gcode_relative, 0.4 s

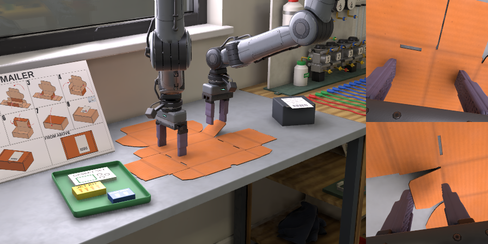R 433 -103 51, -1 5 -100, -19 98 5, 46. L 359 97 15, 0 0 -100, 98 19 0, 94. Base. Camera -1128 786 659, 85 -42 -32, -44 -90 -1

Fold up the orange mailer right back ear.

T1 G91 G1 X-9.7 Y47.3 Z20.7 A-2.2 B-0.6 C-0.1 S32.9
T2 G91 G1 X0.0 Y0.0 Z0.0 A0.0 B0.0 C0.0 S94.0
